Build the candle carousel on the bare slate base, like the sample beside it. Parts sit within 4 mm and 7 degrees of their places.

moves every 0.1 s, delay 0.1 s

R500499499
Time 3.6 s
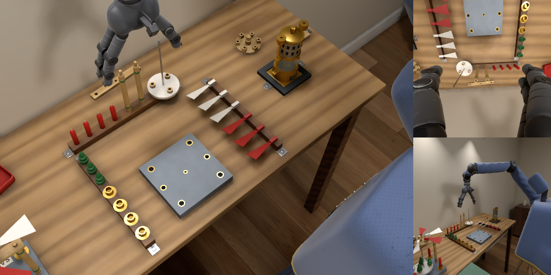C557 R460706439500600500417500444152t500408677i515590678m485590678e574614449

hold
R500500499e498499503
Re497496506
Re496494509
Re496493511
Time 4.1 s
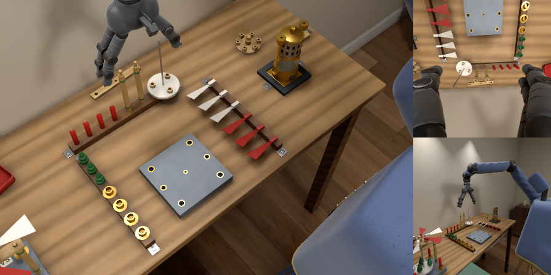C557 R460706439500600500417500444152t500408677i515590678m485590678e574613449

Re496492512
Re495491513
Re495490513
Re495491512
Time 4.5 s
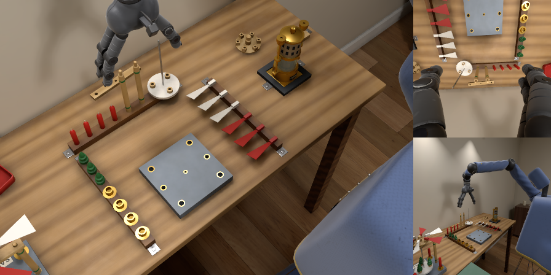C557 R460706439500600500417500444152t500408677i515590678m485590678e573609454

Re496492510
R501499499e496492509
Re496494508
Re496496506
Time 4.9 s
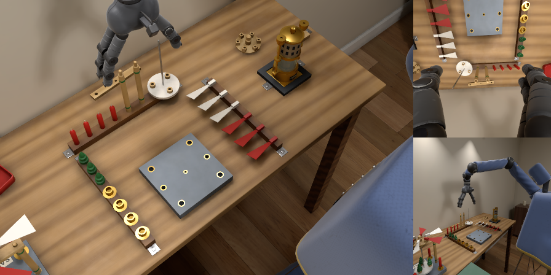C557 R460706439500600500417500444152t500408677i515590678m485590678e571604458

hold
hold
hold
hold
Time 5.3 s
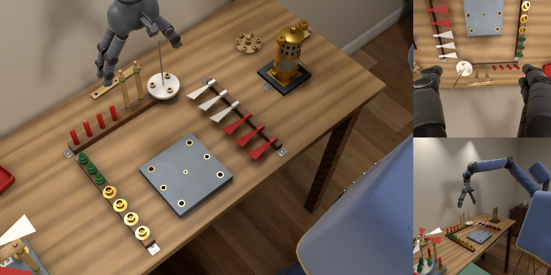C557 R460706439500600500417500444152t500408677i515590678m485590678e571603459

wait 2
R501498501 B499500501
R502498504 B498501503
R504499508500501500500 B497502505
R505499512500502500500 B495503507
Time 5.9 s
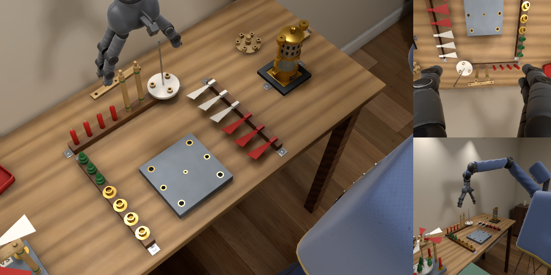C557 R460706439500600500417500444152t500408677i515590678m485590678e571603459

R506499516500502500500 B493503510
R507499520501503500500 B492504512
R509499524501503500500 B491504514
R510499527500503500500 B489505515
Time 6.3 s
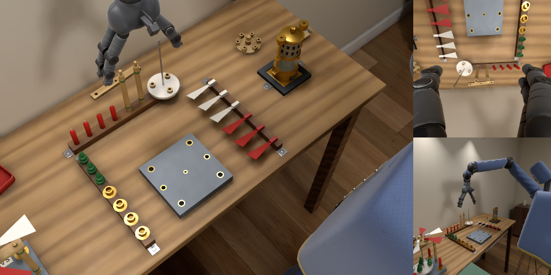C557 R460706440500600500417500444152t500408677i515590678m485590678e571603459

R511499530500504500500e511500514 B488506517
R512498532500504500500 B487506519
R512498534501504500500 B487506520
R513499537501504500500 B486507521
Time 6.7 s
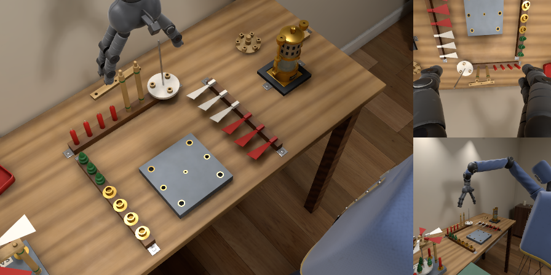C557 R461706440500600500417499444152t500408677i515590678m485590678e572603458

R513499537500505500500 B485507522
R513499537500505499500e513502514 B485507522
R514499537501504500500e513500512 B485507522
R513499536501504500500e513501513 B485507521
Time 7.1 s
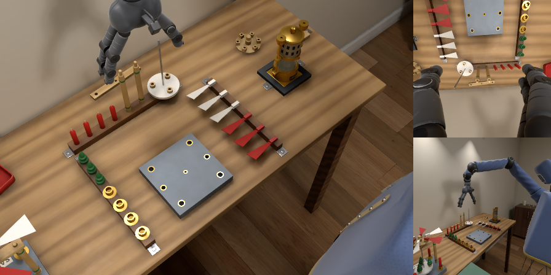C557 R461706441500600499417500445152t500408677i515590678m485590678e572604457

R513499536500504500500 B485507521
R513498535500504500500 B486507521
R512498533501504500500 B487506520
R511499530501504500500 B488506518
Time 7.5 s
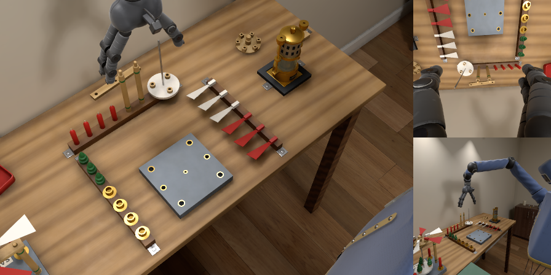C557 R461706441499600499417499444152t500408677i515590678m485590678e573604455

R510499528501504499500e508502509 B489505516
R509499524500503499500e506501506 B490505515
R508499521500503500500 B491504514
R507499518 B492504511
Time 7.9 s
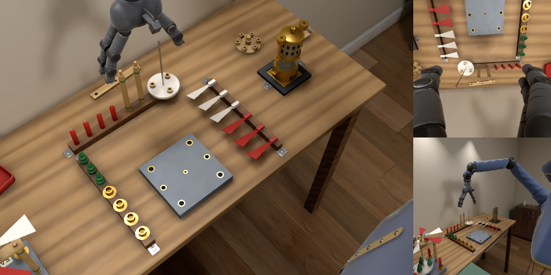C557 R461706441500600500417500445152t500408677i515590678m485590678e573605452

R505499514501502500500 B494503509
R504498509 B496502506
R502499505 B497501504
hold
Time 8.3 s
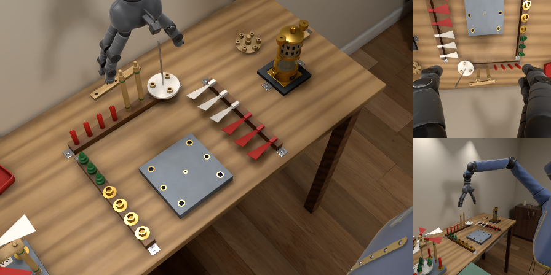C557 R461706441500600500417500445152t500408677i515590678m485590678e573605451

hold
hold
hold
R501493500502491502500t500508500i500492500m500492500
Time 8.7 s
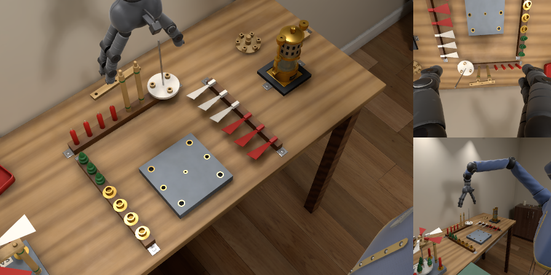C557 R461706441500600500417500445152t500408677i515590678m485590678e573605451

R502489504503482503500t500512500i500488500m500488500
R504496512504474505500t500511500i500489500m500489500
R505510521504469507500t500509499i500490499m500490499e522499517
R507519528504467508500t500507500i500489500m500489500e527505525
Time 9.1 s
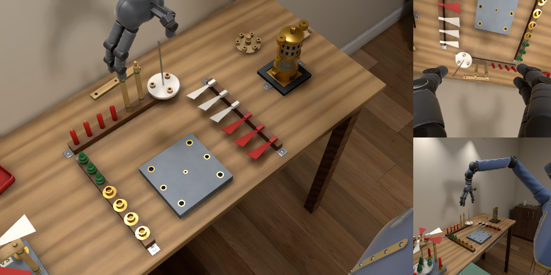C557 R462705445494600504437499423135t500420677i515578679m485578679e578602451

R507523530503466509500t500506500i500489500m500489500
R506525529501466509500t500506500i500495500m500495500e529526545
R506526528500466509500t500507500i500496500m500496500e528530547
R506527525500466509500t500507500i500496500m500496500e527536547
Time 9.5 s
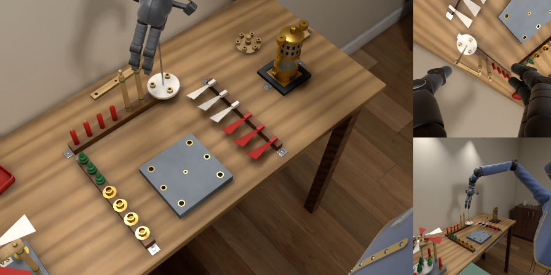C557 R464715458480598500483497402117t500428677i515567678m485567678e590607465

R505528521499466509500t500499500i500497500m500497500e524540545
R504530519497466509500t500508501i500489500m500489500e520539539
R503532516496466509500t500502500i500499500m500499500e514540534
R502534512495466508500t500503500i500498500m500498500e507544532
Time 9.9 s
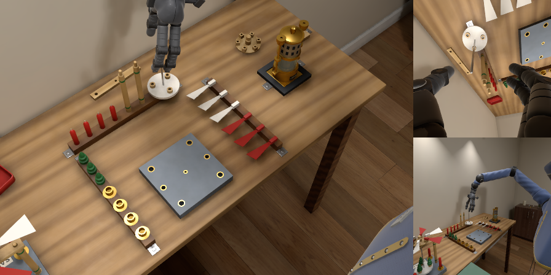C557 R465728467472595485533495406104t500434678i515561678m485561678e600621482

R501535510494466507500t500499499i500504500m500504500
R500537507494466507500t500500499e489538518
R500538503493466506500e480537513
R500539501492466505500e468533505
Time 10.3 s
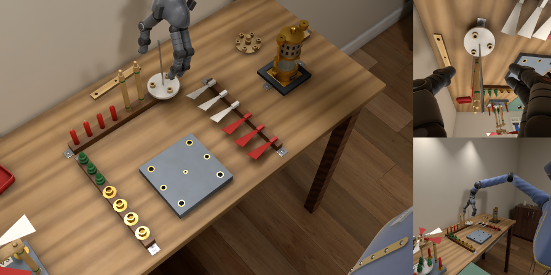C557 R466744471476590463576493435105t500435677i515563678m485563678e599637492

R499537501493468504500e459530499
R498534500494475502500e461525495
R499527499496484501500e468517493
R500514498498492501500e482511496
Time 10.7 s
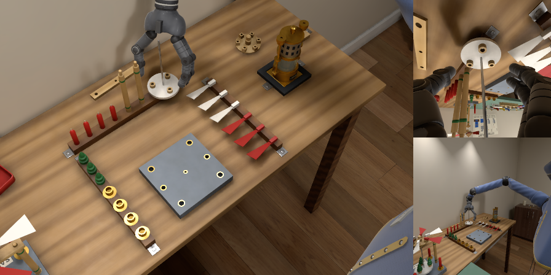C557 R466760472492584447596492472106t500435676i515563678m485563678e585649492

R501502498e492506499
R501498499501500500500e496503499
hold
hold
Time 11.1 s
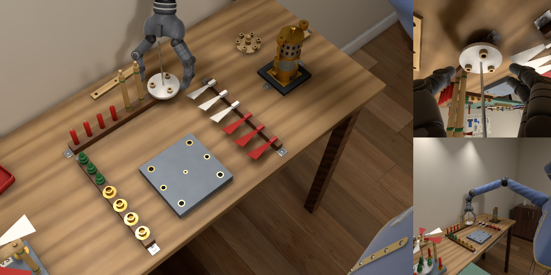C557 R466763471494584446597492477106t500435676i515563678m485563678e582651491

hold
hold
R501498498
R500497497
hold
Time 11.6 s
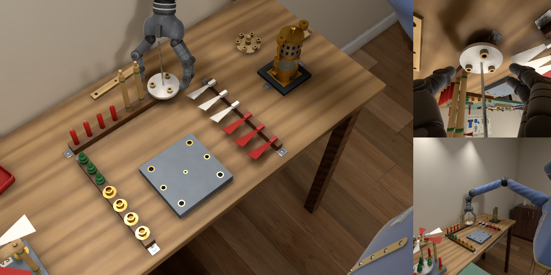C557 R466763471494584446597492477106t500435676i515563678m485563678e582651491

hold
hold
R501503500t500506500i500496500m500496500
R501508500
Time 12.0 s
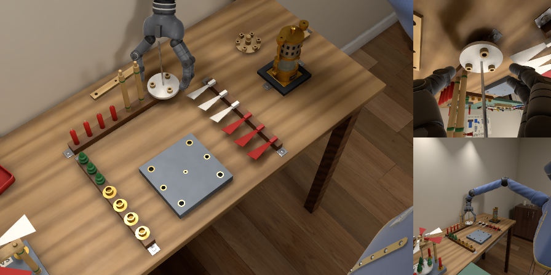C557 R466763471494584446597492477105t500435676i515563678m485563678e581651491

R500510500i500496500m500496500
R500510499i500496500m500496500e496513504
R500508498i500496500m500496500e497515505
R500505498501499501500t500501500i500496500m500495500e498513504
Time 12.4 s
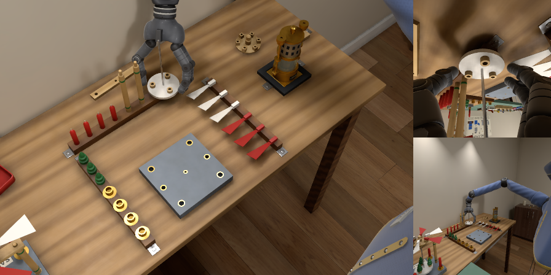C557 R466767472494584446597492477095t500441676i515559678m485559678e581654492

Rt500502500i500495500m500495500
R501499498500500500500t500503500i500495500m500495500
Rt500503500i500495500m500495500
Rt500503500i500495500m500495500
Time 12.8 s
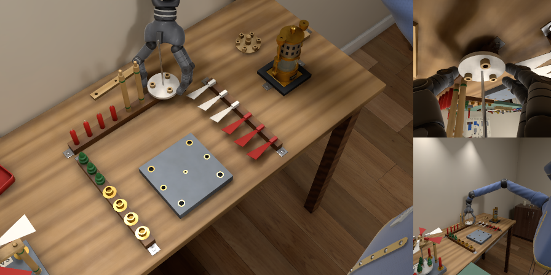C557 R466768471494584446597493477088t500443676i515553678m485553678e581656493

Rt500505500i500495500m500495500
Rt500500501i500501500m500495500
Ri500501500m500495500
Rt500499500m500495500
Rm500495500
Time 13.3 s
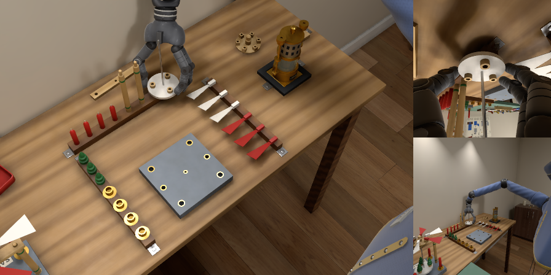C557 R466768472494584446597492477083t500443677i515553678m485545678e581656493

Rt500499500m500495500
Rt500499500m500495500
Rm500495500
Rm500495500
Rt500501500i500499500m500499500
Rt500504500i500497500m500497499
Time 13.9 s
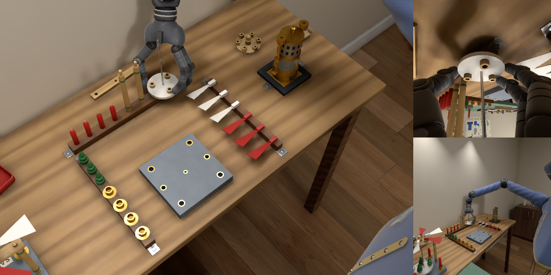C557 R466768471494584446597492477081t500442677i515553678m485540678e581656493

Rt500508500i500494500m500495499
Rt500508500m500494499
Rt500508499i500493499m500492498
Rt500508499
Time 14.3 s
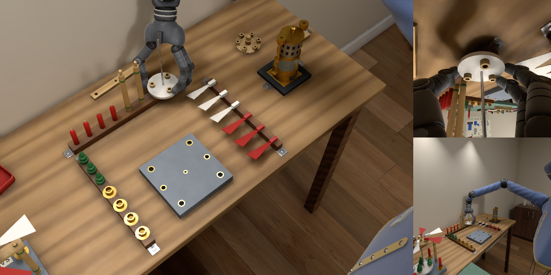C557 R466768471494584446597492477078t500444677i515551678m485539678e581656493

hold
Rm500493499
R500498499
R500496499
R500493499
